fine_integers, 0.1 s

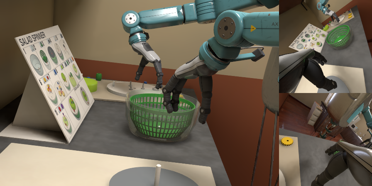R 298 -541 103, 0 -1 -100, -36 93 -1, 96, tips 15 -10 124, 21 102 125, 4 105 125. L 436 -18 161, 0 0 -100, -34 94 0, 68, tips 15 -5 125, 21 -88 125, 4 -88 125. Base. Camera 869 693 402, -39 -89 -25, -92 37 11
29791,-54139,10303,5786,-30831,110,9600,1475,-1020,12360,2111,10231,12537,403,10471,12543,43646,-1802,16103,5424,-30905,-69,6831,1513,-492,12459,2079,-8843,12523,362,-8803,12545,0,0,0

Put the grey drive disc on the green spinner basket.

29676,-54387,10199,5784,-30856,59,9600,1483,-1055,12382,2132,10368,12552,412,10463,12461,43485,-2053,16149,5427,-30928,-115,6857,1509,-464,12463,2075,-8885,12487,357,-8823,12547,-2012,-4409,299
